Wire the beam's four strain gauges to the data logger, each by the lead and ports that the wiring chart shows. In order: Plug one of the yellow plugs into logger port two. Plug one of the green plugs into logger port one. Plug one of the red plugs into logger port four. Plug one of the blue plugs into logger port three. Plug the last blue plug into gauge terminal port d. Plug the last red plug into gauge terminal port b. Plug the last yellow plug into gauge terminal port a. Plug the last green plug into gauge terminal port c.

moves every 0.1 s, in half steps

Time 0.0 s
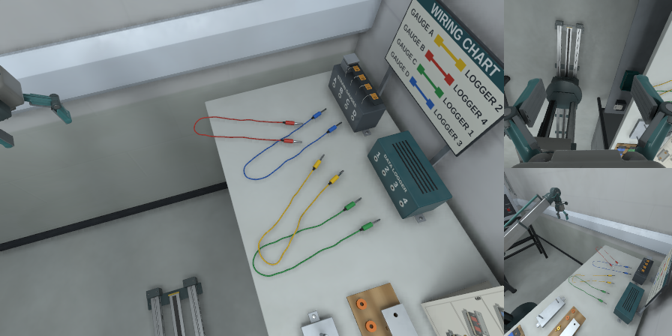C562 R395607327501600505589497545096e397561302

R500500500500500500460
R506502498503498503460
R515504493509494508460
R528508489515488514460
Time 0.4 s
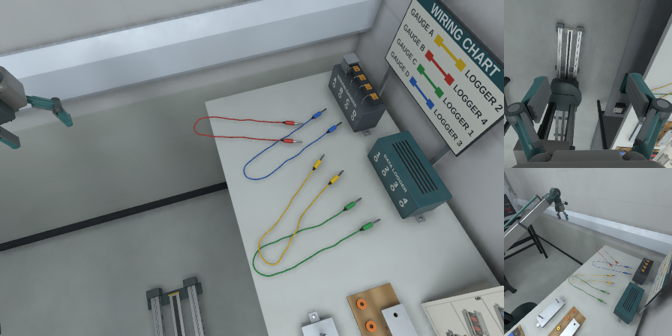C562 R396608327499600507589498546081e399562301

R541512483521484521460
R550516480526480523466
R557518476531480526500
R559518475535480525500
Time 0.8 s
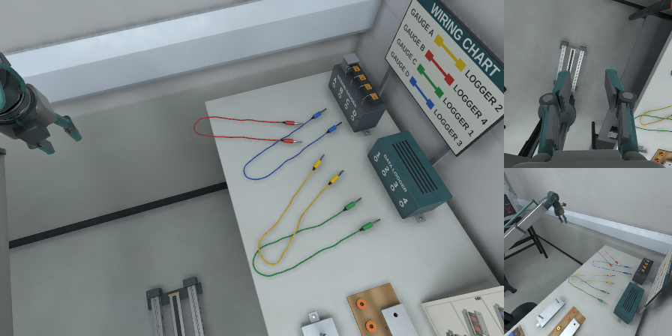C562 R405610323484596521583502556040e413566291

R559518475537482524500
R561518475539486524500
R561518475539488524500
R563518474540490521500
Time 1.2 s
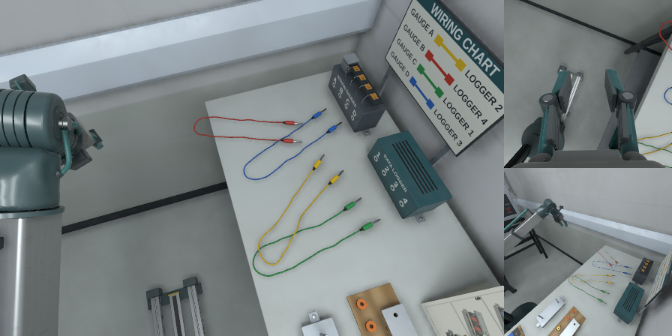C562 R415614319468586540577500563040e430574276

R565518473540490521500
R567518473542494520500
R569520472542496520500
R571520472543500518500
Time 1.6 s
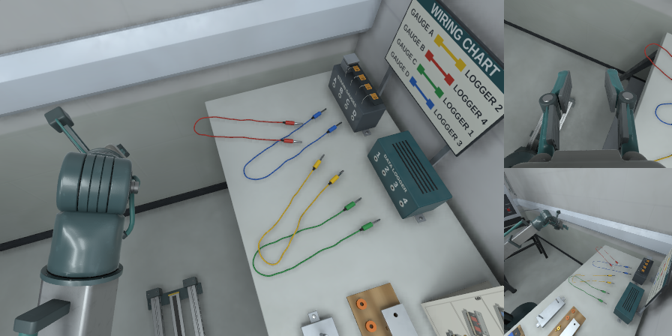C562 R425616315457572555575494566040e446586262

R571520472543502516500
R573518471543506516500
R574520469543510516500
R576520468543512516500
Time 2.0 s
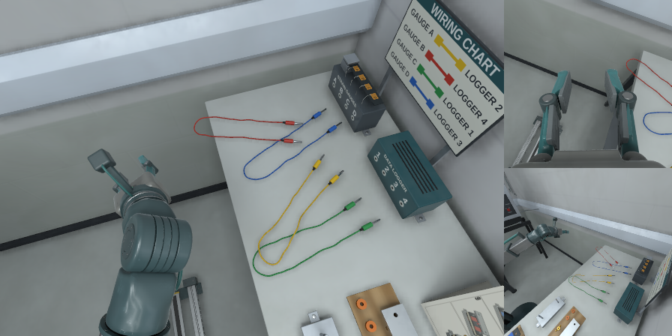C562 R437620311453551572578486561040e458600247

R576522468542516514500
R578520469542520512500
R580522469539522511500
R580520467537526511500
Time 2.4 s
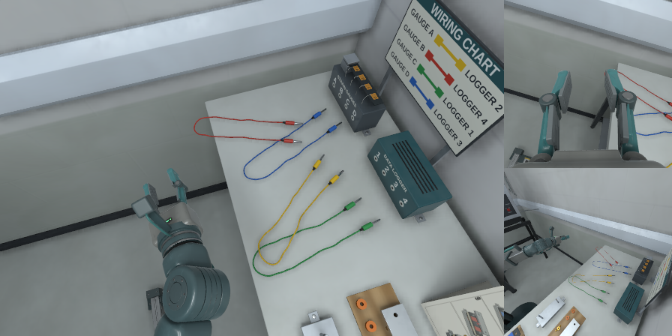C562 R453624305459525588586478547040e467615234

R582522466535528512500
R584522466533532511500
R584522466531534511500
R585524465528538510500
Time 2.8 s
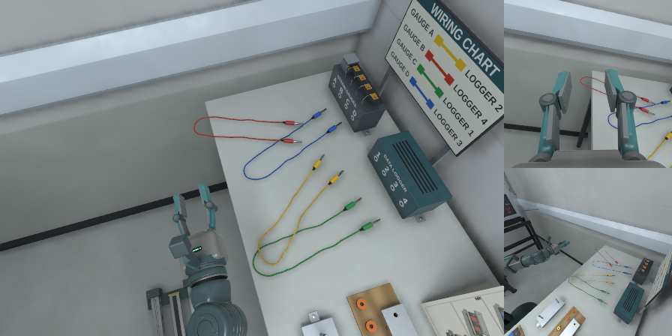C562 R467627299475504597594478526040e471628223

R585526465524540509500
R587526464520542511500
R589524464518542509500
R587526464514544510500
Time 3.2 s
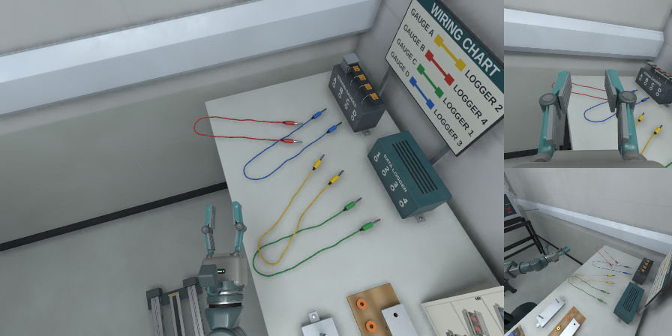C562 R480631294495493600598481503040e472639215

R589526462511544509500
R589528462507546510500
R591526461504546511500
R591528461500546513500
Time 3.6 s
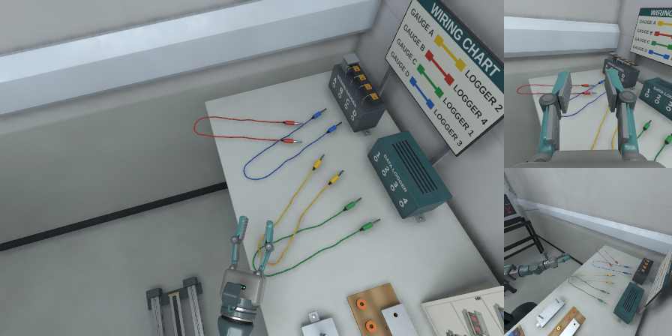C562 R497636287525488596596488473040e471644210

R591528461496546514500
R589528462494544514500
R587528462490542516500
R586528461488542516500
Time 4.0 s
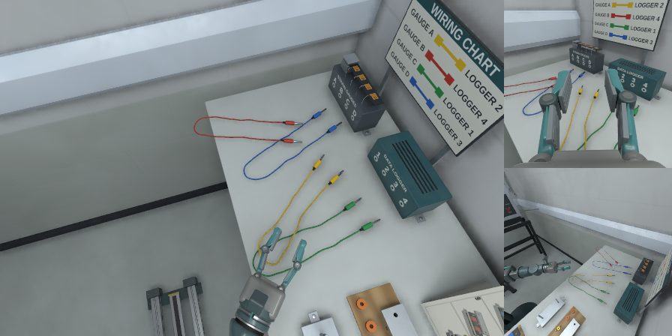C562 R512641280550494587587495450040e472646209

R588530460483540518500
R590530459479538521500
R590532459478536524500
R590532459477532526500
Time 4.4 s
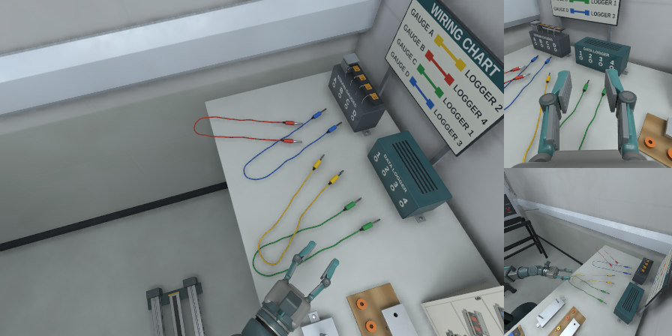C562 R528646274567511573574497433040e477643210

R588532460477530528500
R590532459476526531500
R588532460475522533500
R586532461473518534500
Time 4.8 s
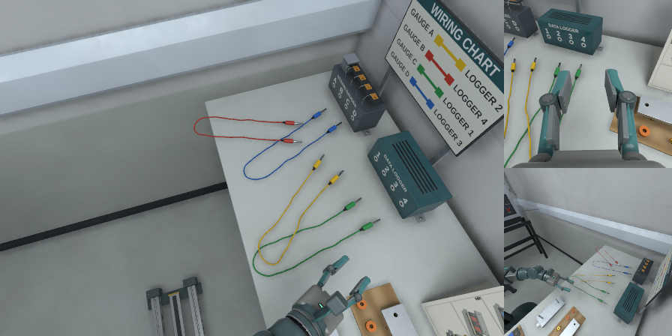C562 R543652267573533560563499423040e486637212

R580528462475514533500
R570524468478510530500
R555520474482508524500
R534512483488504516500
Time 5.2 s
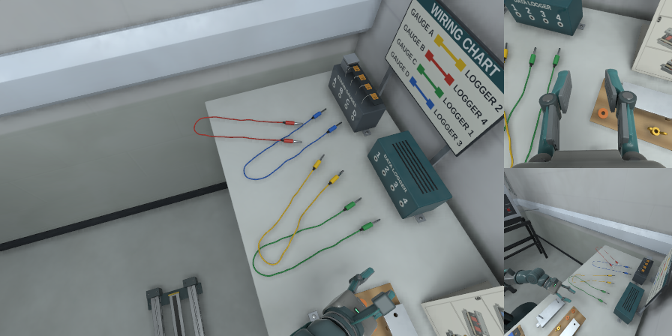C562 R555656262569552550559499419040e499631214

R518506490
hold
hold
hold
B503500500
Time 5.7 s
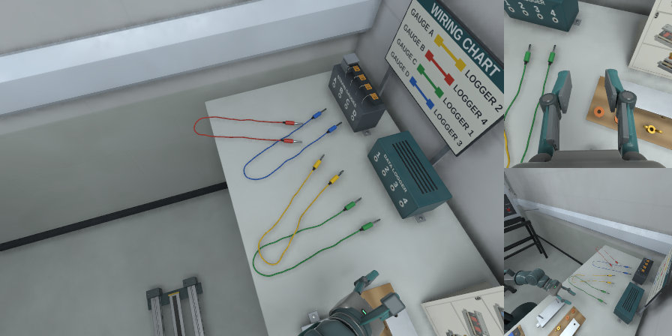C562 R556656261568554549559499419040e502630214

B510500500
B521500500
B533500500
B543500501
